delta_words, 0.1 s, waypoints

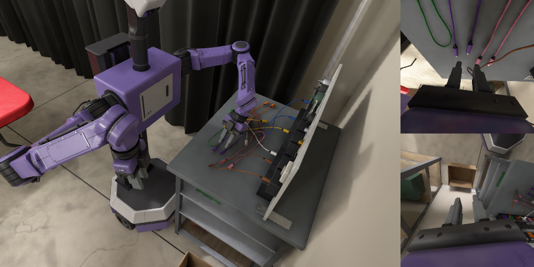R -121 601 385, 15 99 -3, 20 0 98, 27. L 178 797 723, -31 91 -29, 68 0 -73, 27. Base. Camera 1674, 6 72 69, 100 -8 0

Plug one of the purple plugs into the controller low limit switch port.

R right 0 tipaway 0 L right 2 down 6 away 2 ccw 1 B500500500
